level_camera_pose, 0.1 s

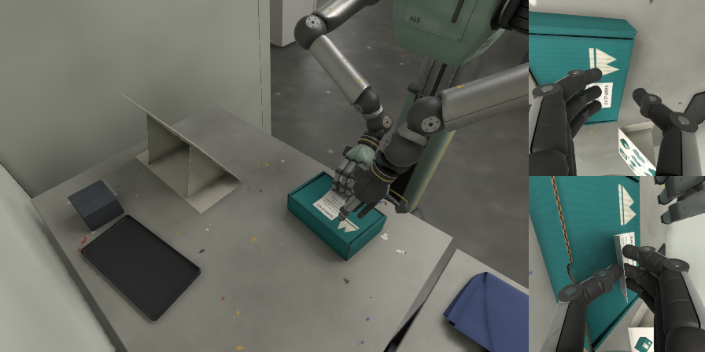R 223 681 611, -49 57 -66, -45 -81 -36, 0, tips 0 -2 142, 23 15 147, 0 11 145, -23 16 147. L 209 633 493, -30 95 4, -74 -20 -64, 38, tips 0 29 145, 23 -26 147, 0 -26 146, -23 -26 147. Base. Camera 1583, -2 71 71, 100 3 0
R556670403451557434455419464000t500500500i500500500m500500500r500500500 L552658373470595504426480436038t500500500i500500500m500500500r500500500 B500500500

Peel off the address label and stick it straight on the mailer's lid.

Rt500507496m500491497r500501500 L548661378474597500425480437019t500489500i500510500m500509500r500509500
